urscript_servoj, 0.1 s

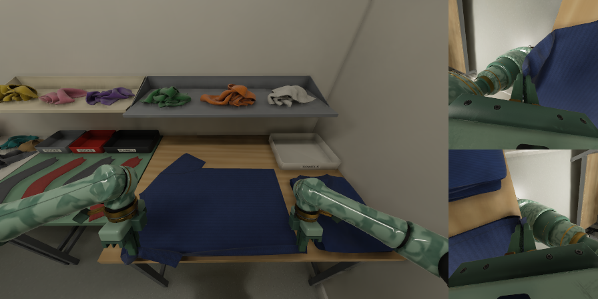R joints 39 48 -59 104 117 -127 4, 311 -262 60, -42 0 -91, -91 0 42, 4. L joints 51 59 -64 128 130 -127 21, 273 248 168, -35 -1 -94, 94 0 -35, 4. Torso joints 394. Base. Head 0 40. Camera 132 0 640, 77 0 -64, 0 -100 0
servoj([0.6812, 0.8346, -1.0339, 1.8096, 2.0387, -2.2120, 0.0644]) # right
rq_move(245) # right
servoj([0.8981, 1.0265, -1.1106, 2.2351, 2.2726, -2.2218, 0.3750]) # left
rq_move(246) # left
set_torso([0.394])
set_base([0.000, 0.000, 0.0000])
set_head([-0.0008, 0.6994])

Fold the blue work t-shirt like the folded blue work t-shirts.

servoj([0.7380, 0.7950, -1.0668, 1.7103, 2.1199, -2.2621, 0.0586]) # right
rq_move(255) # right
servoj([0.9683, 0.9692, -1.1371, 2.1091, 2.3367, -2.2734, 0.3525]) # left
rq_move(255) # left
